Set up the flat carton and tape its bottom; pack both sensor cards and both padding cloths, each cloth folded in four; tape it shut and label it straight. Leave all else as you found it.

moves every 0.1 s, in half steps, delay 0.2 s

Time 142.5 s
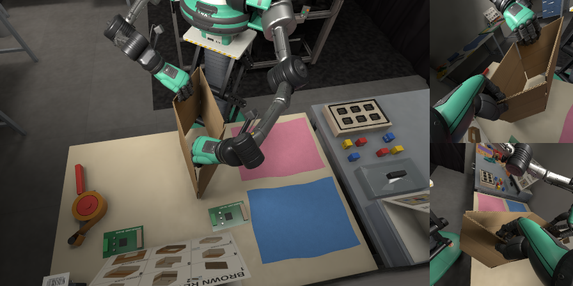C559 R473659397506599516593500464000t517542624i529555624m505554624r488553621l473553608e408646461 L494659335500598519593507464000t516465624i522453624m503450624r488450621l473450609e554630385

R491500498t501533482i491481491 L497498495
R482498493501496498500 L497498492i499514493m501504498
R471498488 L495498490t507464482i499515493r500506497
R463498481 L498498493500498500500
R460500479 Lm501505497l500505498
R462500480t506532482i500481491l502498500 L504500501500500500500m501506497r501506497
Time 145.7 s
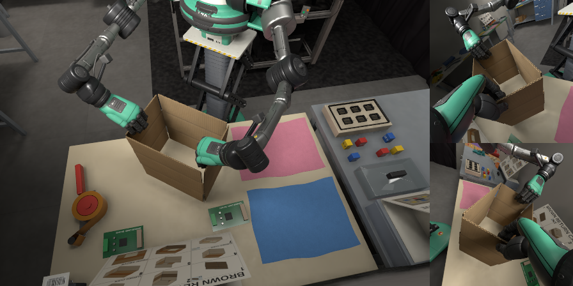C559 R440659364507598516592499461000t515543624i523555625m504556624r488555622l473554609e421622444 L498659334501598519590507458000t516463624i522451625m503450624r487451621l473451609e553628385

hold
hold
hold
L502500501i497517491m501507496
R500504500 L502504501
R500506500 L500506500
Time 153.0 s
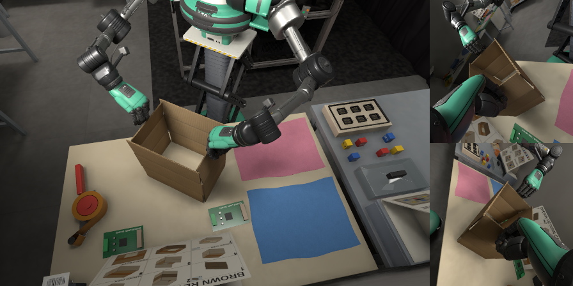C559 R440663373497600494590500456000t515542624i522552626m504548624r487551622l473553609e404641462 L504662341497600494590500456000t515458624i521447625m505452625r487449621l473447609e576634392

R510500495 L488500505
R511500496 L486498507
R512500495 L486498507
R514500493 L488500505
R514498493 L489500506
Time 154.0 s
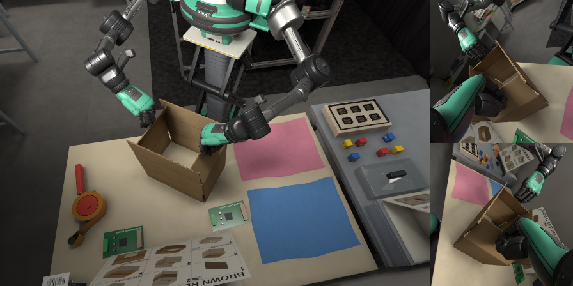C559 R445663370497600494590500456000t515542624i521552626m504547624r487551622l473553609e407640459 L499662343497600494590500456000t515458624i521447625m505452624r487449621l473447609e574635392

R512502495 L488502505
R512502495 L489504506
R512504495 L489504506
R512504495 L489504506
R512504495 L488504505t500497499m499498500
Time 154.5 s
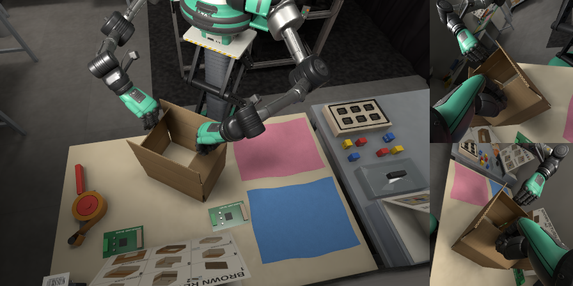C559 R448664369497600494590500455000t515542624i521552626m504547624r487551622l473553609e409640457 L496663345497600494590500456000t515458624i521447625m505452624r487449621l473447609e573635391

R512504495 L488506505
R512506495 L489506506
R510506495 L489508506m500498501
R510506495 L489508506
R511506496 L489508506
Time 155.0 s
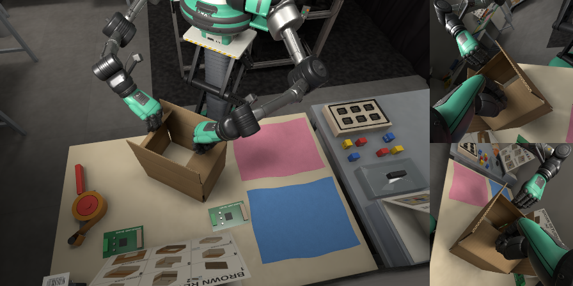C559 R450666368497600494590500455000t515542624i521552626m504547624r487551622l473553609e410641456 L494664346497600494590500456000t515458624i521447625m504453624r487449621l473447609e573636391

R511508496 L489508506
R511508496 L490508505
R510508495 L490508505
R510510495 L490508505
R510510495 L490510505
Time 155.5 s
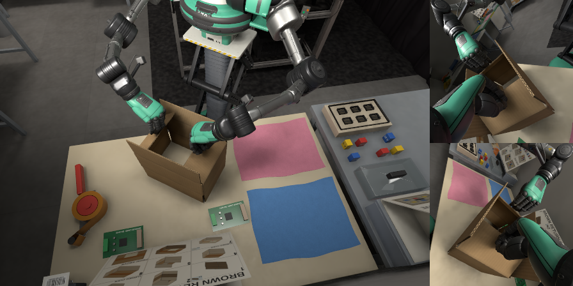C559 R453667367497600493590500455000t515542624i521551625m504548624r487551622l473553609e412641455 L492666347497600494590500456000t515458624i521448625m504452624r487449621l473447609e572637391

R510510495 L492510503i500501500
R508510497t501504499 L492510503
R508512497i500501500 L492512503t501497499
R508512497t501504498i500501500 L492512503i500499500
R508512497 L492512503
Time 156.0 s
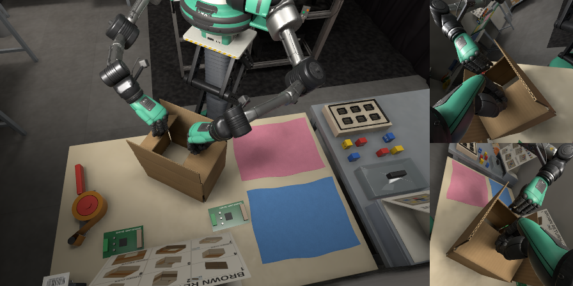C559 R455669366497600493590500456000t514541624i521549625m504549625r487551622l473553609e413641455 L490668348497600494590500456000t514459624i521450624m504451625r487449621l473447609e571638391

R508512497t500503498 L492512503t501497499
R508514497 L493514505
R508514497 L493514505t500497499
R505514497i501502501 L495514503
R505514497 L495514503i501498501
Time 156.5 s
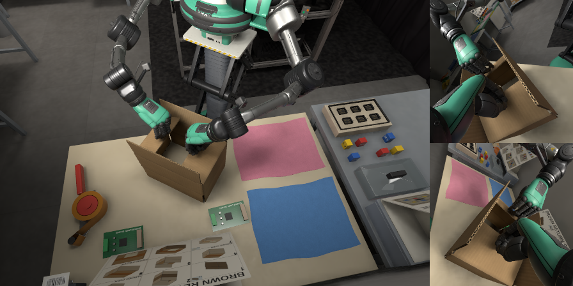C559 R456672365497600493590500456000t514540623i521549624m504549625r487551622l473553609e414642454 L488671349497600494590500456000t514459624i521450624m504451625r487449621l473447609e570639392

R505514497 L495514503
R505514497 L495514503t501498499
R505514497 L496514502
R505514497t500503499 L496514502
R504514498 L496514502
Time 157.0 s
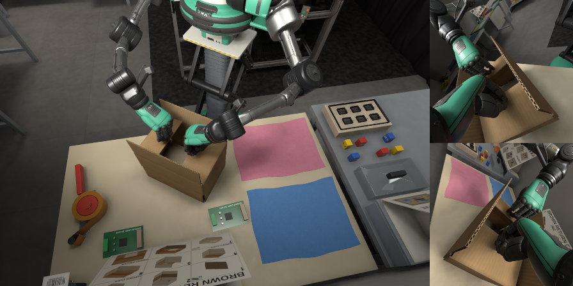C559 R458675364497600494590500456000t514541623i522549625m504549625r487551622l473553609e416643454 L487673350497600494590500456000t514459624i522450624m504450625r487449621l473447609e570640392

R504516498 L496514502
R504516498 L497514500
R503516500 L497516500
R501514498 L499516502
R501516498 L499516502
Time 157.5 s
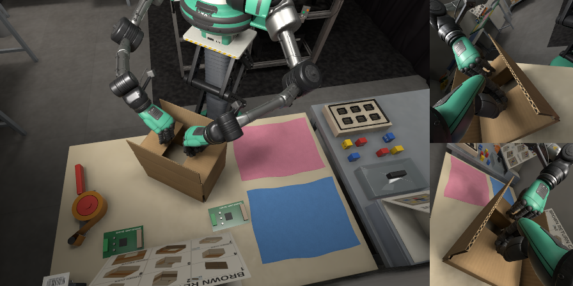C559 R459678363497600493590500456000t514541623i522550625m504549625r487551622l473553609e417644454 L486676350497600494590500456000t515459623i522449624m504450625r487449621l473447609e569641392

R501516498 L500514500t501488496i499504499m500503499
R500516500 L500516500t503474487i498513494m501507496
R500516500t502517493i499493496m501497498 L500516500t505464479i498520490m501510495
R500516500t504530485i498484492m501493496 L500516500i498519490
R500516500t506536480i497480490m501490495 L500516500t506469481
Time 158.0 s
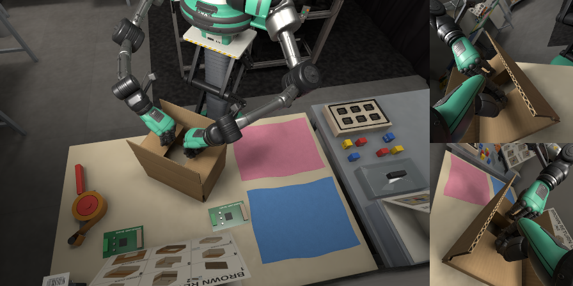C559 R459680363497600493590500456000t514541623i522551626m504549625r487551622l473553609e418645454 L485679350497600494590500456000t514454622i522449625m504451624r487449621l473447609e569642393

R497516500 L500516500m501510494
R497518500 L500516500t507469482i499520490
R497518500i499478489 L501514498
R496516502m499489494 L501514498
R496516502t506531481i498478489 L503516500t506471481i498520490m501509495
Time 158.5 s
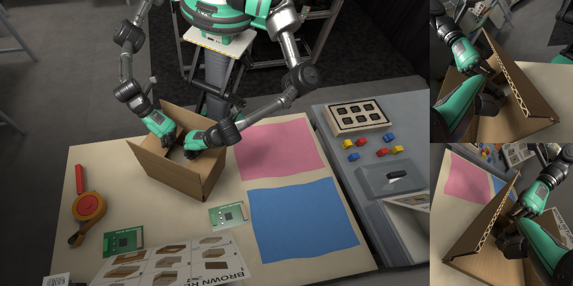C559 R459684363497600493590500456000t514548622i521552626m506550625r487551622l473553609e418646454 L485683350497600494590500456000t513451621i521448625m504451624r487449621l473447609e569643393

R496516502t506531481 L504516498t505478487i499515493m501507497
R494516500t507530482 L504516498t503486492i499511496m501504498
R494512500t506524487i499482492m502493496 L503512497t501499499i498503499m502502500
R496510502t504516491i500486494m502495497 L504510498t499514506i498493503m500498501
Rt503509495i501490497m502497499 Lt499516507i500494502m500497502
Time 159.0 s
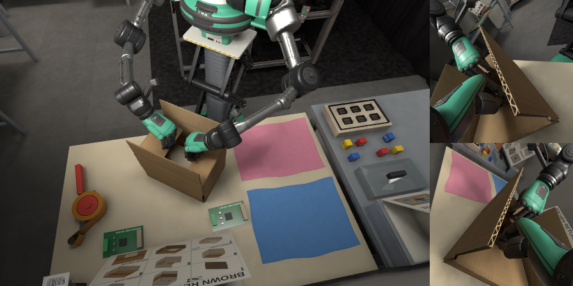C559 R459687364497600493590500456000t513550621i521552626m502549625r487551622l473553609e418648455 L486686350497600494590500456000t515440616i523455623m503453623r487449621l473447609e569644394

R497506500t502504497i500493498m501498499 L501504498t499516507i501495501
Rt500497500i497500500m501499500
Rt500494501i499501500 Lt498516506i501495501
Rt500495501m501500500 Li501495502
Li502495502
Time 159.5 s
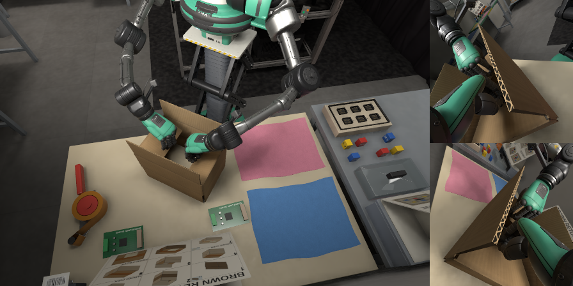C559 R459688364497600493590500456000t514548621i523551626m503550625r487551622l473553609e418648455 L486686350497600494590500456000t514442617i523452623m504453624r487449621l473447609e569644394

Lt497516506
Ri500500501m499500500 Lt497515505i502495502
Rt501510496i499493497m500496498 Lt496515505i502494503m499496502
Rt504523488i497484493m501492496 Lt496515505
Rt505530482i497480489m501490494
R500498500i498482490 L500498500t496515505i502495502
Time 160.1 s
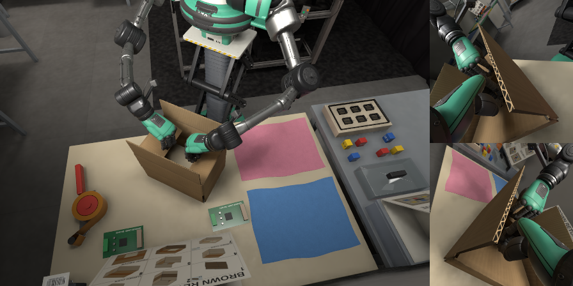C559 R459688364497600493590500456000t513548620i523550625m503550625r487551622l473553609e418648455 L486686350497600494590500456000t514444616i524451624m504453624r487449621l473447609e569644394

R501494498t509529483 L498494499
R501488498 L497488500500502500500t495514505
R501484498t508527484 L497484500i502497501
R501482498501500498500 L497484500t495513504
R501482498t507523486i500484492m504489495 L500484500
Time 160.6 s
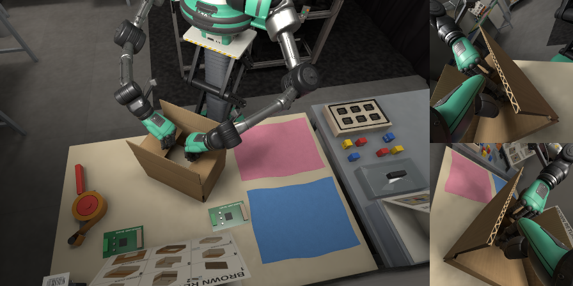C559 R459686363497600493590500456000t512552619i520548624m501551625r487551622l473553609e418648455 L485685350497600494589500455000t514446616i525448626m503453624r487449621l473447609e569644393

R500484500t505516491i500488495m503491496 L500484500
R500484500t503507495i502494498m503494497 L501484498
R500484500t501500498i501498500m501495498 L501484498i499500500
R498484499t499489503i498506502m501499500 L501482498t495505502i497502499m500499500
R497484500t498491503 L501482498
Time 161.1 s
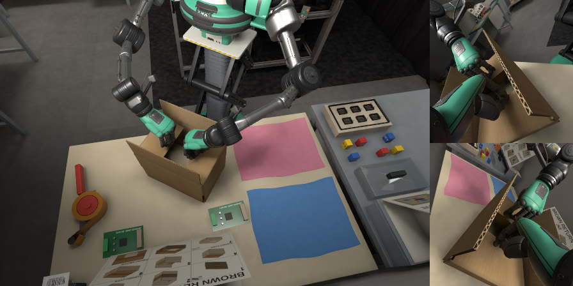C559 R459682363497600494590500456000t515554618i525545624m503550625r487551622l473553609e418646454 L485680350497600494589500455000t514454618i527446627m503451625r487449621l473447609e569643393

R499484502t498492503i500503501 L501484498t498495499i497505498m501502499
R497484500i501503501 L501484498t498501501i498501500m501501500
R497484500t498492502 L503484500i498501500
R496484502t497492502i501503501 L504484498i499500500
R496484505i502503501e490490499 L504484498m500502499
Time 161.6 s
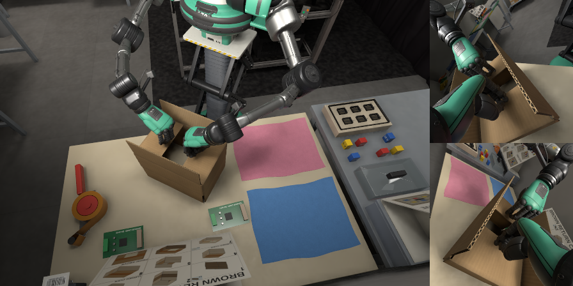C559 R458677363497600494590500456000t514551618i523549625m503550625r487551622l473553609e417645454 L486676350497600494589500455000t511456620i523449626m503449626r487449621l473447609e569641392

R495484503t497492502i502504501 L504486498i499500499
R496486502t496492501 L504488498
R497490500 L503490497
R499494502t496492501 L503492497
Ri502506502
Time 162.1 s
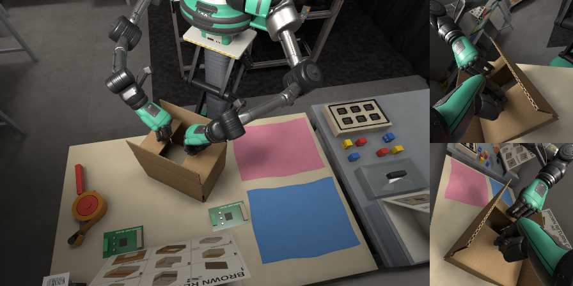C559 R457674364497600494590500456000t514550617i524547625m504549625r487551622l473553609e415643454 L487673349497600494589500455000t510457621i521449625m503449626r487449621l473447609e570640392

Li500501500
R500500500
hold
hold
hold
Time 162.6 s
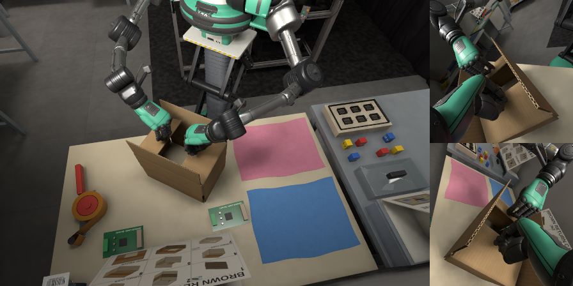C559 R457673364497600494590500456000t514548616i525549625m504548624r487551622l473553609e415642454 L487672349497600494589500455000t510457621i521450625m503449626r487449621l473447609e570639392

hold
Rt495495502
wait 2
R497488500i500501500 L503486500
R494474500t495495502 L506472500
R492460503 L505460497t498500500
R492456506500502500500 L504458498
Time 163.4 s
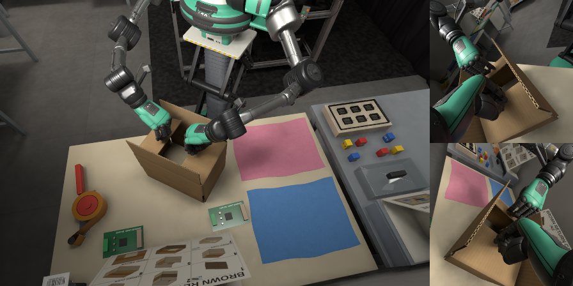C559 R457672364497600494590500456000t515547617i526552626m504547624r487551622l473553609e415642454 L487670349497600494589500455000t510457621i521450625m503449626r487449621l473447609e570639391

R494456510500510500500t494484503i500501500m500503501 L498462499
R495460512501522498500t494486503i499500500 L493472499
R498460514503530497500t494487503 L484478497
R501462517503532497500t499495502i498499500 L480482496
R503464521504534498500t502498502 L474484496
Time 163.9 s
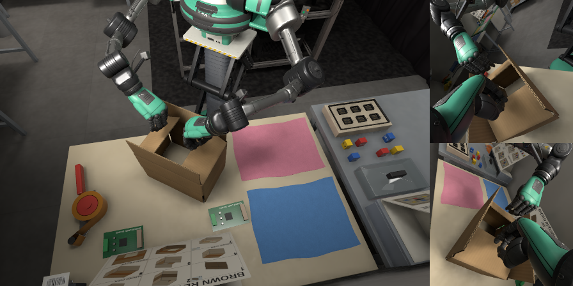C559 R455661366498600495584499446001t510535620i525553626m504550625r487551622l473553609e412639454 L487661348497600494589500455000t510457621i521450625m503449626r487449621l473447609e569636390

R503468524504534498500t503500502i498498500 L470486495
R505470525503534497500t503503500i498495498m500498499 L467486495
R505476525503534497500t504519494i498487495m501494497 L467488495
R505482525503534497500t505532486i497482491m501491495 L470490495
R506486527503532500500t505531485i498486492m501492496 L476494495
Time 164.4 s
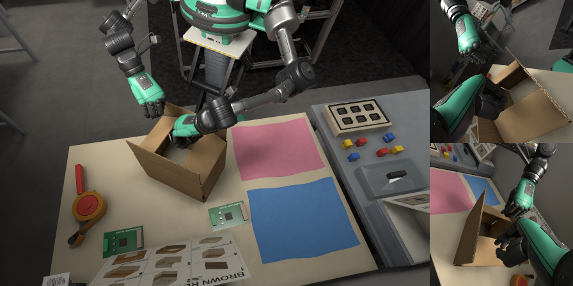C559 R456652372499600498564499423000t512534622i522547625m504549625r487551622l473553609e407640458 L480658347497600494589500455000t510457621i521450625m503449626r487449621l473447609e562634388

R508492528503532500500t504521490i498491495m500494497 L481494497t499501500
R510498528501534498500t503512495i500494497m499496498e488502511 L484494500
R515504529500534500500t503503498i502498499m498497498 L487496499
R519504530500534500500t502495501i503502501m499500500 L487496499
R523506531500534500500t501491502i501505502m500501500 L487496499
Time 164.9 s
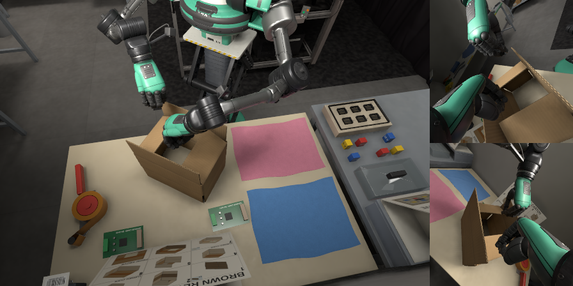C559 R458650379500600500538500408000t511543619i521546624m504549625r487551622l473553609e404641461 L474656346497600494589500455000t510457620i521450625m503449626r487449621l473447609e556633386

R528508532500534500500 L489496501
R531512535500534500500t501495502i500501501 L490498502
R534516535500532500500t502512497i499492497m501496499 L492498503
R532518533500530500500t504527489i498484492m501492496 L495498503
R530518529502526501500t505532484i497483491m501491495 L495498503
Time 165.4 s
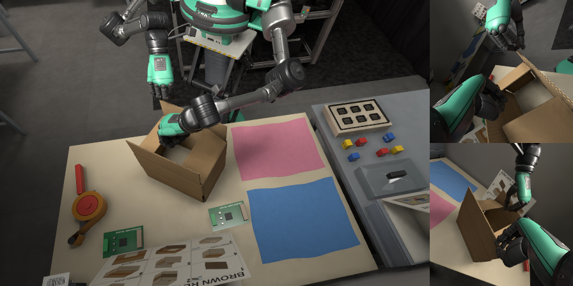C559 R465653387500600499508499400000t513535622i523550626m504550625r487551622l473553609e405643462 L471655347497600494589500455000t510457620i521450625m503449626r487449621l473447609e553633386

R523516523502520501500t505521489i500488493m500494496
R515512516500514500500t505512495i504492497m500496498
R506506508t503503499i503496499m500498499 Lt498500500
Rt502494502i504501501m501501501
Rt501491502i500504501m500502501
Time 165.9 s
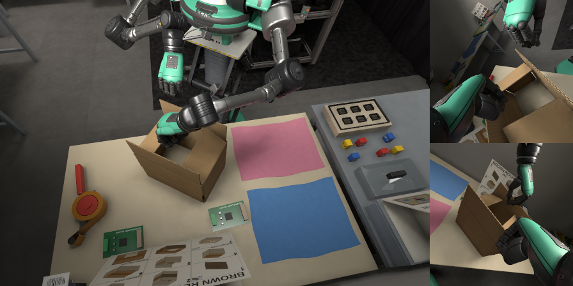C559 R471657393500600499489499401000t512543619i521547624m503549624r487551622l473553609e409647461 L470655347497600494589500455000t510457620i521450625m503449626r487449621l473447609e553633386

Ri500503501
Rt501496501m500501500 Lt499500500i500499500
Rt501500501i500502501 Lt498507502i501487502m500497500r500499500
Ri499500500m500499500 Lt497532505i501462502m499475503r499486503l498495501
Rm500499500 Lt496559498i501436491m498445497r498459502l491475502
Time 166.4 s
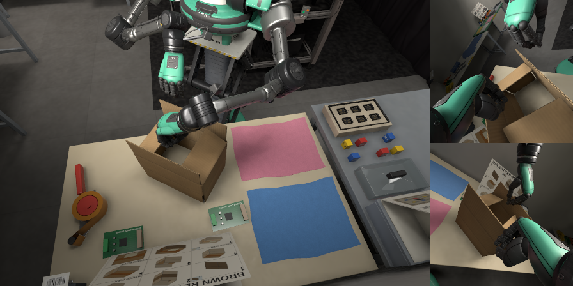C559 R471657393500600499490499401001t514535622i522550626m503551625r487551622l473553609e409647461 L470655347497600494589500455000t510457620i521449625m503449626r487449621l473447609e553633386

Lt501567486i499438482m500432485r498439493l491452494
Rt501501500i500499499 Lt503550481i498461483m502446479r500441483l496441479
Rt501501501 Lt509526485r503463484l504454474
Rt501501501i500499499 Lt504509493i500493495r503484490l503478482
Lt502503497r502492494l505494493
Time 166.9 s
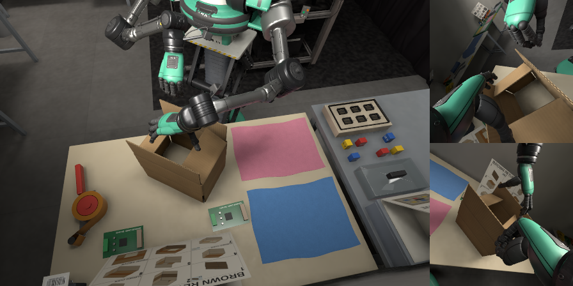C559 R471657393500600499490499401000t515536622i521548625m504550625r487551622l473553609e409647461 L470655347497600494589500455096t509532611i521375611m503375612r485382613l464391599e553633386

Lt502501499r500495496l502496495
Rt502516494i499492496m501496497 Li500499499l502497496
Rt504529486i498484493m501492495 Lt500499500l500497496
R502502501t504530484i498483492m501492495 L499502502t496498501i500501500m500502501r500501501
R500504500t504520491i498487494m501495498 L497506503t498498501i500501501
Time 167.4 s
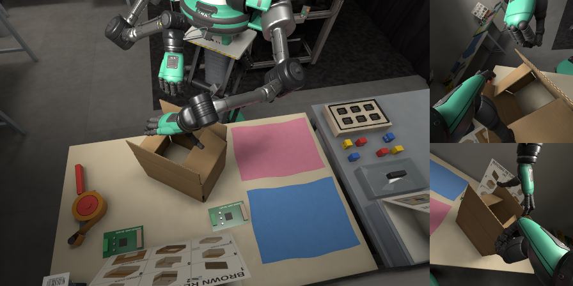C559 R471657393500600499490499401000t515540622i521548624m504548624r487551622l473553609e409647461 L470655347497600494589500455096t515538606i521370607m504369608r487369605l470378587e553633386

R500508500t503509496i500491496m500498499 L496510505t501497502i500502501r500504503l500499499
R500508500t501500499i499496498m499500500 L497510503t503494504i500504503m500501501
R500508500503500500500t500493502i498502501m499502501 L497510503t502499501i500502502r500502501
R498508499t500494501 L497510503t501497502i500502501r500503503l500502502
R498508499 L497510503t500490507i500506503m500504502
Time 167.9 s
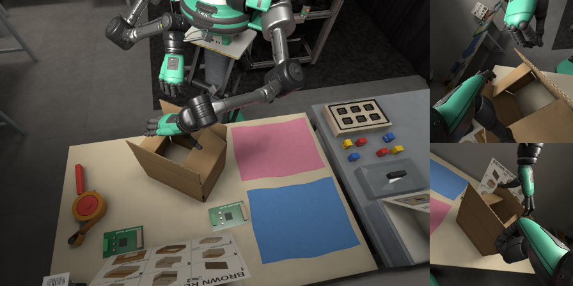C559 R471658393500600499490499401000t514541621i522548625m504548624r487551622l473553609e409647461 L470657347497600494589500455096t514532609i521373609m504371609r487373607l470378587e553633386

R500508500t501506498i500495498m501499499 L497510503t500498503i500503503m500504504
R500508500t503521491i499487494m501494497 L495510503t500493504i500504503m500502501
R498508499t505533483i498481490m501491495 L495512503t500505497i500498500m500500501r500503502l501501501
R498506499500502500500t500493502i498504501m500502501 L497512503t500501500i500502502m500504504l501502502
R498506499t500492504i498506502 L499512502t500501500m500504504
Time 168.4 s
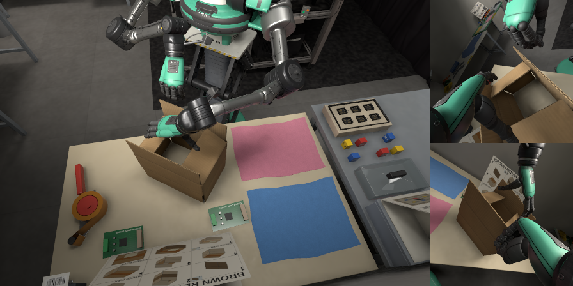C559 R471661393500600501490501401000t515543620i524546624m504548624r487551622l473553609e409648461 L469660348497600494589500455096t515526614i521378613m504375612r488375610l471380589e553635386

R500506500t501493504 L499510502t500496502i500504502m500501500
R500506500m500501501 L499510502t500502499i500501501m500501501
R500504500t500501501 L499510502t500498501i500502501m500503502r500503502l500502502
R498504499t500502500 L499510502t500493504i500505502m500504502
Rt500503500 L499512502t500502499i500501500m500501500r500500501l500499500
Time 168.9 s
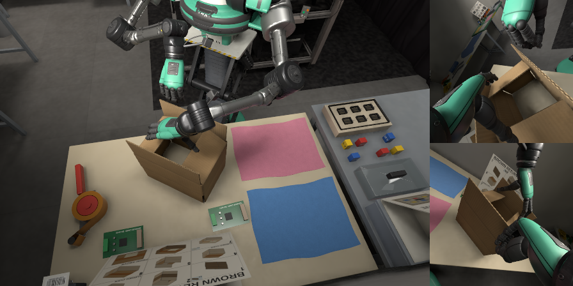C559 R470662393500600501489501401000t514538624i522551626m504550625r487551622l473553609e409649462 L468663349497600494589500455096t515527614i521380615m504378615r488378612l472382591e553636387

R500504500t500503500 L500512500t500499500m501500500r500500501l500501501
Rt501504501i499499500 L502512501t501490504i500504502m500503501l500501501
R498502499t502508498i498494498m500498499 L502512501t501475509i500512505m500507503
R498502499t503521491i498487495m500494497 L500512500t500500501i500498499m500499500
R498502499t502515493i499490496m500496497 L500510500t500496502i500500501m500501501
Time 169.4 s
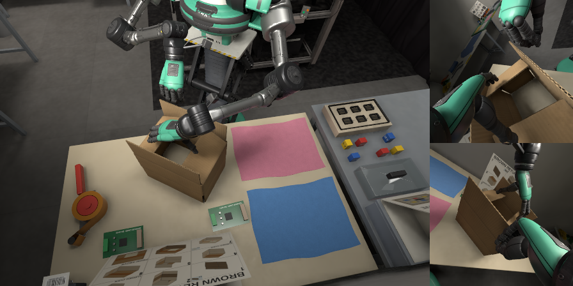C559 R470663392500600501489501401000t514541625i522552626m504551626r487551622l473553609e409649462 L468666349497600494589500455096t515519618i521385617m504382617r488380614l472385594e553637387

R501502498t502511496i499492497m501497498 L500510500t500515494i500493498m500496500
R501502498t501505498i499495498m501498499 L500512500i500497499m500498500
R500502500t501500499i500498499m500499500 L500512500t499509495
R498502499m500499500 L499512502t500503498
R498502499 L502512501t500501499
